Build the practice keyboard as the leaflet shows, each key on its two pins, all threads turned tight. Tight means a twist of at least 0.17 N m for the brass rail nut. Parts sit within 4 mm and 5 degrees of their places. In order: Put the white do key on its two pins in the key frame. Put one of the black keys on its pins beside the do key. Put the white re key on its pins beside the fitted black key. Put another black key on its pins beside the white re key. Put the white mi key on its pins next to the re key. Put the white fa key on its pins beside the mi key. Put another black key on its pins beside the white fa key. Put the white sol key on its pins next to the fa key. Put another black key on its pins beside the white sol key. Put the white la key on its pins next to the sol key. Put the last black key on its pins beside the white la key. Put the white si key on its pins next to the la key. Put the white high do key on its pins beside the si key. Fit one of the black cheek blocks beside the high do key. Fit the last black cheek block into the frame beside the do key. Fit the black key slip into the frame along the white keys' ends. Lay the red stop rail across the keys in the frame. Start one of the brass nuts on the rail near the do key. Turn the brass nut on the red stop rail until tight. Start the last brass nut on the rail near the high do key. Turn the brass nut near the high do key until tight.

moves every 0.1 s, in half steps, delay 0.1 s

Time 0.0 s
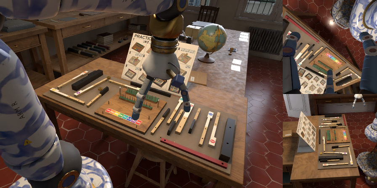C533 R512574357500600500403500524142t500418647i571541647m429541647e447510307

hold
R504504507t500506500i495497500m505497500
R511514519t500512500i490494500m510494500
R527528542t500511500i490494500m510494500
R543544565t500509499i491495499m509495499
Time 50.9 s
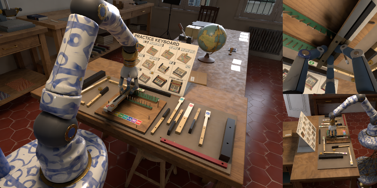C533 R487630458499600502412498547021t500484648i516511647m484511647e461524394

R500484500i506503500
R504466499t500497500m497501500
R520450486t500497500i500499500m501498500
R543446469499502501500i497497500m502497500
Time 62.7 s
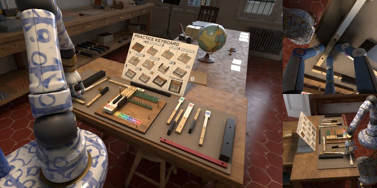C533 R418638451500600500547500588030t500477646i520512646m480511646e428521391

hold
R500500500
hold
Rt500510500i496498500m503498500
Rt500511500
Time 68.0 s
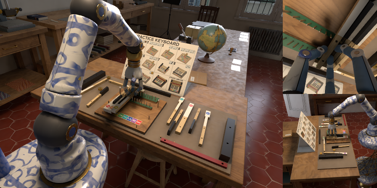C533 R493630455501600498412501548020t500485648i517511647m484510646e460525395

Rt500499499i501499500
Rt500499499i502500500m497501500
R500500500t500498499i503501500
R500496500t500494499i505502500m494503500
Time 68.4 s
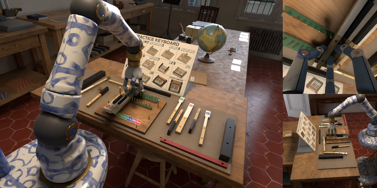C533 R493630455501600498412501548022t500483647i517511646m483510646e460525396

R500482500t500493500i505502501m494503501
R497464503500496500500t500496500i502501500m497501500
R489450517500478500500i499499500m501499500
R477446537500456500500i498499500m503498500
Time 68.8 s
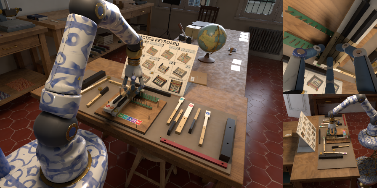C533 R493627456501600498412501547033t500477647i522513647m478513646e460524394

R461464563501426501500
R449488585501400501500
R444500594501388501500
R442500594501388501500
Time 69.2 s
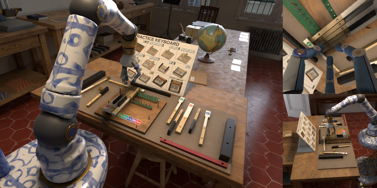C533 R485619468501600499400501497029t500477647i520512647m481511646e460526398

R442500594503388503500
R446506590503392503500
R460528568504420501500
R474552542503452500500e494542537
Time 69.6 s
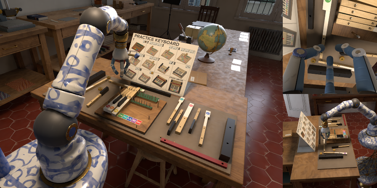C533 R473619488500600499434499425029t500477647i520512647m481511646e462538410

R487554518503478500500
R496546507
R500526500
hold
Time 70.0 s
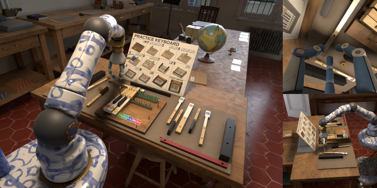C533 R470630494500600500453500412029t500477647i520512647m481511646e461545416

R501500499500500500500
R501498499
hold
R499500499
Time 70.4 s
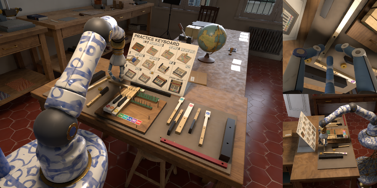C533 R470631494500600500453500412029t500477647i520512647m481511646e462545416

R499510499
R497520500
R496530499
R496536499
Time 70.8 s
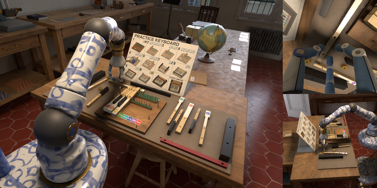C533 R469634494500600500453500412029t500477647i520512647m481511646e462546417

R499532499
R500524500
R500512500
hold
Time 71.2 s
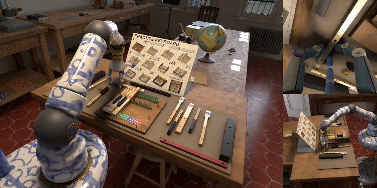C533 R469640494500600500453500412029t500477647i520512647m481511646e462548418

hold
hold
Rt500512500i495497500m504497500
hold
Rt500511500
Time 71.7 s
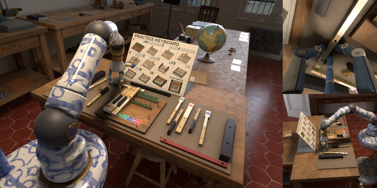C533 R469640494500600500453500412023t500483647i518510647m482510647e462548418

Rt500511498m503498500
Rt500514496i497497498m505496499
Rt500517493i495495497m506494498
Rt500518491i495491496m507491497
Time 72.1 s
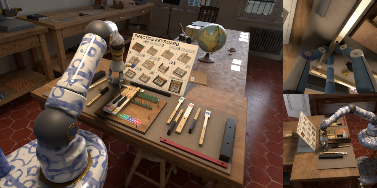C533 R469640494500600500453500412018t500488649i516512647m484512648e462548418

Rt500518489i494488495m507487495
Rt500517488i494484495m507484494
hold
hold
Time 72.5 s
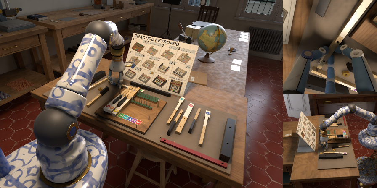C533 R469640494500600500453500412017t500489647i515511647m485511647e462548418

hold
R500484500
R500464500
R501434499
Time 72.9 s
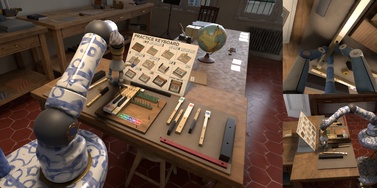C533 R469638494500600500453500412016t500488647i515510647m485510647e462548418

R504416496500506500500
R517428475500530500500
R533454451499554501500
R546478432499574501500
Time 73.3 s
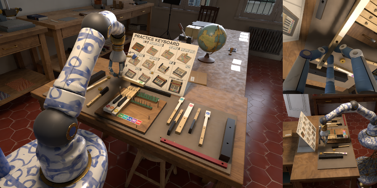C533 R471624490500600501441500420016t500488647i516510647m485510647e461541413

R550492425497584500500
R553498422497588500500
R553500422497588500500e490460456
R554500418499590499500e489464458
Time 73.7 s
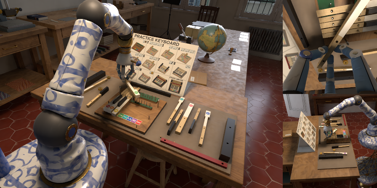C533 R482622474500600500405500469016t500488647i516510647m485510647e462530402

R553498420499588499500e493470459
R550500425497584500500e496478465
R544502437499572501500e497484475
R528512458499548501500e500492489
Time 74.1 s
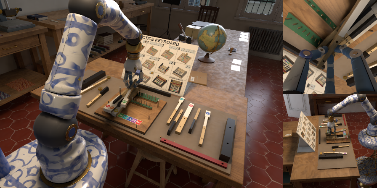C533 R493622458500600500405500532016t500488647i516510647m485510647e460523393

R514518480497522500500e504500501
R506514494
R500504500
hold
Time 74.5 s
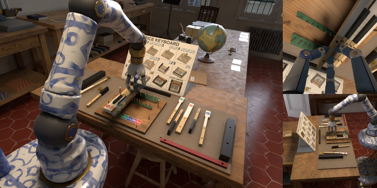C533 R496625453500600499412500547016t500488647i516510647m485510647e461523392

hold
R501506501503502503500
R504510501504502504500
R504510501
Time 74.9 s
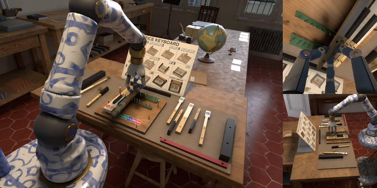C533 R496626454498600501412498548016t500488647i516510647m485510647e461523392

R501510501501500501500
R500510500
R500512500
R500514500
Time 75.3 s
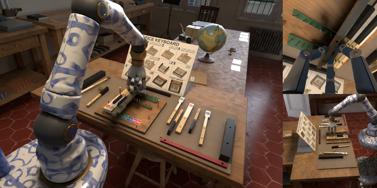C533 R496628454497600501412497548016t500488647i516510647m485510647e462523393

R500516500
hold
hold
Rt500505499i499498499m499498499
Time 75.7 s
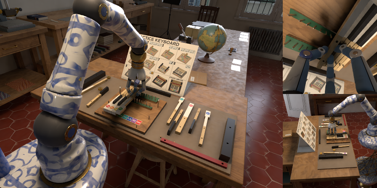C533 R496630454497600501412497548016t500488647i516510647m486510647e463524394

Rt500507498i498497498
R500502500t500506499i499497499m500499500
Rt500503499i499498500m501499500
R500502500t500500499i500499500m500499500
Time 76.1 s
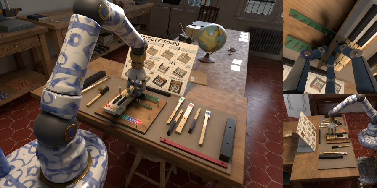C533 R496630454498600502412497548018t500487649i516511647m485511647e463524394

Rt500499498i501500500m499500500
Rt500499499i502500500m498500500
R500500500t500499499i503501500m497501500
R500496500t500495499i506502500m495502500
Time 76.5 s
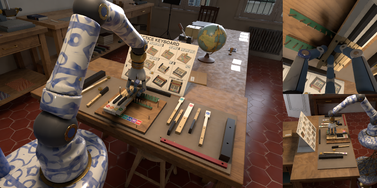C533 R496630454497600502412497548020t500484648i516511647m485511647e463524394

R500484500t500493499i506502500m494502500
R500470497t500495499i502500500m498500500
R511452486t500499500i499499500m501498500
R527444470i497498500
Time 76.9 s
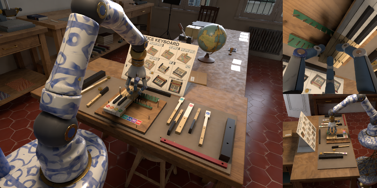C533 R497626453498600502412497548030t500478647i521512647m480513647e462523392

R550462442
R571486418499500499500
R582498407
R582500404499500499500
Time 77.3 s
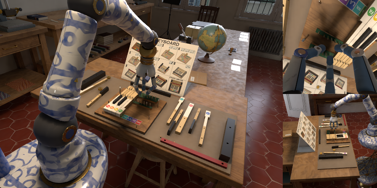C533 R509619440498600502412498548026t500479647i518511647m482511647e463519384

R583500404499502499500
R584500406497502497500
R584500406
R580504407
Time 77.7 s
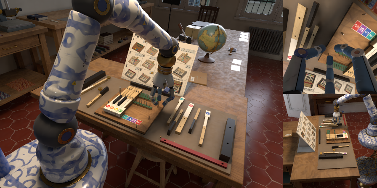C533 R526619419499600501413499548026t500479647i518510647m482511647e468518377

R561524428499500499500
R538544456
R517548480e518514516
R504538493
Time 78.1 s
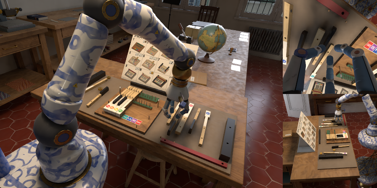C533 R538626406499600500413499548026t500479647i518510647m482511647e475520375

R499520501
hold
R500500500
hold
R500502500
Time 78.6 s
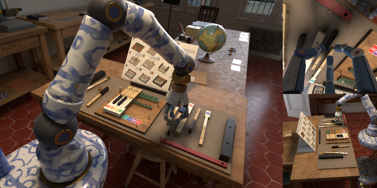C533 R538629405500600500413500548026t500479647i518510647m482511647e477521377

R501516501
R501530501
R501536501
R500532500
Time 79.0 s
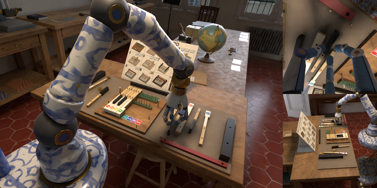C533 R538634406500600500413500548026t500479647i518510647m482511647e478523378

R499520499500502497500
hold
R499498501500500500500
hold
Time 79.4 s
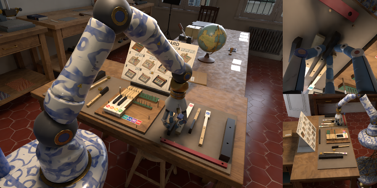C533 R538637406501600500413501549025t500479647i518510647m482510647e480524379

hold
R500500500t500509500i495497500m506497500
Rt500511500
Rm505498500
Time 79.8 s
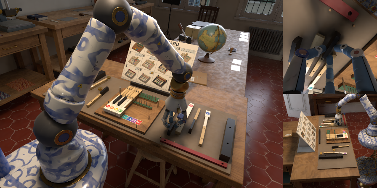C533 R538637406500600500413500549020t500483647i516509647m484509647e480524379

Rt500508499
Rt500511497i497497499m503496499
Rt500514495i495495498m503494498
Rt500515493i494492497m503492497
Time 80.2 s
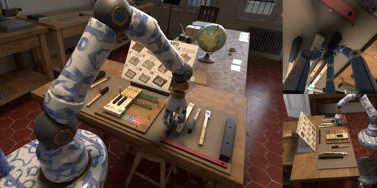C533 R538637406500600500413500549015t500488649i514510648m486510648e480524379

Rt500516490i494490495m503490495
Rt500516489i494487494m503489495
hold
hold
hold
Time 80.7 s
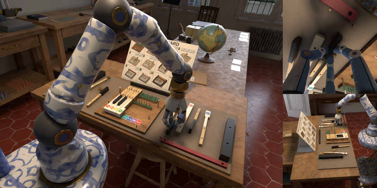C533 R538637406500600500413500549013t500489647i513510647m486509646e480524379

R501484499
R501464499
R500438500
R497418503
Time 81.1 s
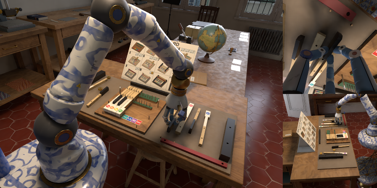C533 R538632406500600500413500549013t500488647i512509646m486509646e478523378

R482416510
R460428522500498500500t500492505i502504502m499505502
R430460543500496500500
R405486560500496500500i502504502
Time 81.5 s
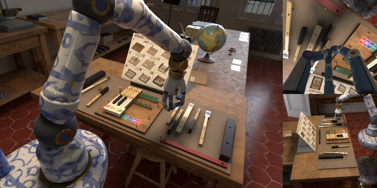C533 R532616409501600500412501548004t500495644i512505645m487504645e470517373

R394498569500496500500
R392500567501496501500
R395500567501494501500
R396502566501494501500
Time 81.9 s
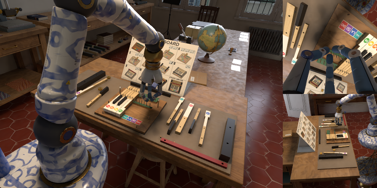C533 R510615424501600501411501545010t500491646i513507647m487507646e460514372

R408510558
R425518546501498501500
R457526528501498501500
R483528511
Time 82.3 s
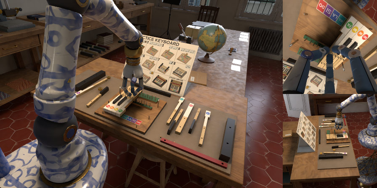C533 R492618435502600501410501543010t500491647i513507647m487507646e455514374

R497518503
R500506500
hold
hold
R516500490t500494500
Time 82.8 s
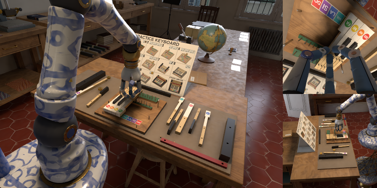C533 R491621436501600502410500543010t500491647i513507647m487507646e456514376

R535500479t500491500i503502500m497502500
R565500461499502501500
R591500444499504501500
R609500434500506500500
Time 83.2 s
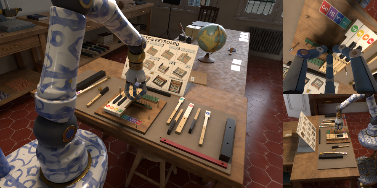C533 R498622431501600501410500543018t500483646i515509647m485508646e458515375

R613500430
R615500428497504500500
R612502431497506500500e545518509
R599514441
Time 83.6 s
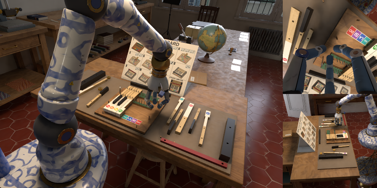C533 R522621417500600501411499546021t500482647i516509647m484509646e467516374

R577528455499502499500
R544538473
R514538492
R500524500
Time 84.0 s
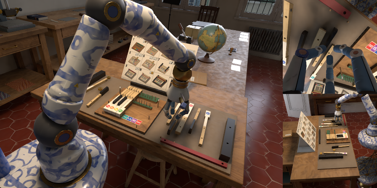C533 R539627406499600500412499548021t500482647i516509647m484509646e477521377

hold
hold
hold
R497516500501502499500
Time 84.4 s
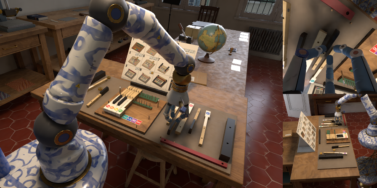C533 R539630406500600500412500548021t500482647i516509647m484509646e478522377

R496532499
R497536500
R499530501
R499518499
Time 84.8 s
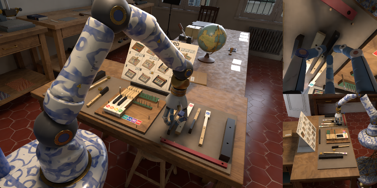C533 R538635406500600500413500549021t500482647i516509647m484509646e479523378

hold
R500500500
hold
hold
Rm500501501
